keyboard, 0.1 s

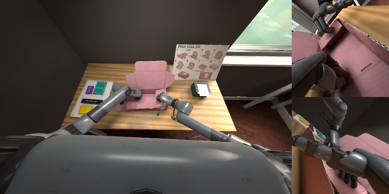R 100 674 346, -31 86 40, -71 -49 51, 13, tips 123 6 49, 23 37 97, 6 35 94, -12 32 90. L -70 721 389, 0 98 20, -99 2 -13, 0, tips 18 -40 123, 24 -53 124, 6 -52 123, -13 -50 120. Base. Head 3 61. Camera 1541, 0 88 48, 100 0 0

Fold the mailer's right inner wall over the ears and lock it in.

R> a1 f1 s1 k1 q4 x1 index 0 -3 -2
